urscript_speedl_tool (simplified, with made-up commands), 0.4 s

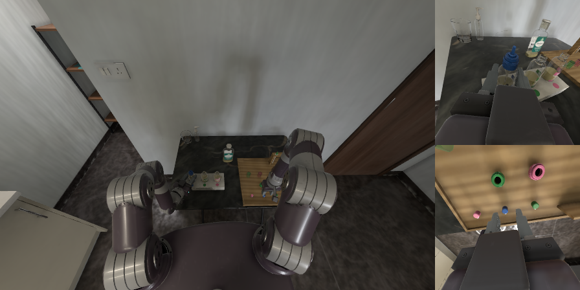R 293 832 354, 1 100 1, 100 -1 3, 36. L -159 800 449, 41 19 89, 91 1 -42, 39. Base. Head -6 49. Camera 892, 0 75 66, 100 0 0

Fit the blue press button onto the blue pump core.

right: speedl(in_tool([0.001, -0.014, 0.044, 0.00, 0.00, 0.00]), a=5)
right: rq_move(156)
left: speedl(in_tool([0.000, 0.000, 0.000, 0.00, 0.00, 0.00]), a=5)
left: rq_move(254)
set_base([0.000, 0.000, 0.000])
set_head([0.00, 0.00])
